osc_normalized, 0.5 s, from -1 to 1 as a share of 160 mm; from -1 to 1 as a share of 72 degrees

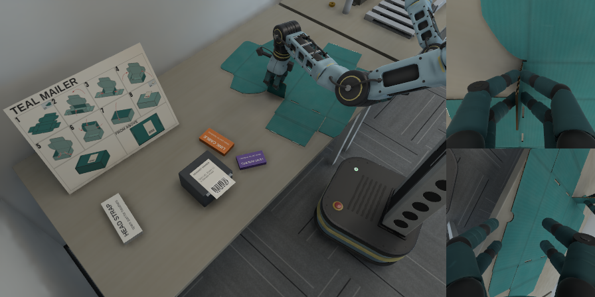R 248 -24 809, 58 28 -77, 69 33 64, 57, tips 19 -37 131, 19 37 131, -19 37 131, -19 -36 131. L 555 121 804, 7 0 -100, 1 -100 0, 0, tips 19 5 129, 19 -7 130, -19 -7 131, -19 5 131. Base. Camera 221 946 1619, 33 -48 -81, -83 -56 -1

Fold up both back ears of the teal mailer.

[0.021, 0.001, -0.063, 0.000, 0.000, 0.000, -0.03, 0.000, 0.000, 0.000, 0.000, 0.000, 0.000, 0.000, 0.000, 0.000, 0.000, 0.000, 0.000, 0.004, -0.004, 0.059, -0.004, 0.045, 0.001, 1.00, 0.000, 0.000, 0.000, 0.000, 0.000, 0.000, 0.000, 0.000, 0.000, 0.000, 0.000, 0.000, 0.000, 0.000, 0.000]
